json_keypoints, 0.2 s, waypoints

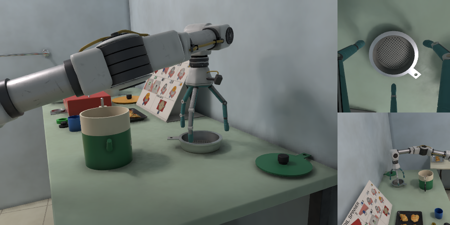R 786 -62 57, 0 0 -100, -96 29 0, 162, tips 0 -87 199, 76 44 199, -76 43 200. Base. Camera 350 -849 342, 37 90 -24, 92 -40 -4
{"arm": {"points": [786.2, -62.4, 176.7, 872.9, -89.0, 56.5, 698.9, -35.9, 57.0], "thumb": [0.0, -87.0, 199.2], "index": [76.0, 44.0, 199.4], "middle": [-75.5, 43.4, 199.7]}, "base": [0.0, 0.0, 0.000]}

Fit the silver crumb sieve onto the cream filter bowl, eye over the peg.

{"arm": {"points": [785.9, -63.8, 152.9, 873.7, -89.9, 33.5, 700.2, -36.4, 32.3], "index": [76.0, 44.1, 199.5], "middle": [-75.5, 43.3, 199.7]}, "base": [-0.1, 0.1, 0.000]}
